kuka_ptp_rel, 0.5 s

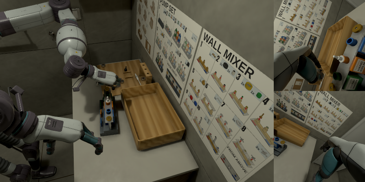R joints 61 61 -17 125 61 -99 38, 613 -354 1210, 1 0 -100, 100 0 1, 119, tips 21 -14 152, 30 130 154, 6 130 154. L joints 114 35 -108 115 32 -86 65, 736 97 1065, 30 49 -82, -94 29 -18, 6, tips 22 -39 153, 24 -77 155, 9 -54 93. Torso joints 513. Camera 765 -637 1711, 10 72 -69, 99 -11 2

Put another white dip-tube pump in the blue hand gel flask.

R: PTP_REL {A1 -0.01, A2 -0.02, A3 -0.05, A4 -0.05, A5 -0.04, A6 0.03, A7 -0.02}
L: PTP_REL {A1 -2.82, A2 12.39, A3 5.31, A4 -4.39, A5 6.63, A6 16.87, A7 2.19}
L: GRIP(6.2)
